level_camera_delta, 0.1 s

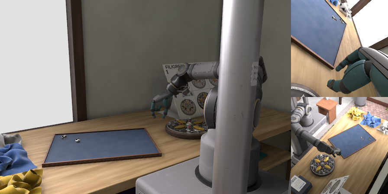R 57 303 1040, -4 100 3, -100 -4 0, 14, tips 13 20 104, 13 57 106, 6 37 61. Base. Camera 373, 0 21 98, 100 0 0

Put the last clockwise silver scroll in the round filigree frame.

R432500470502486500501t500500500i500500500m500500500 B500500500
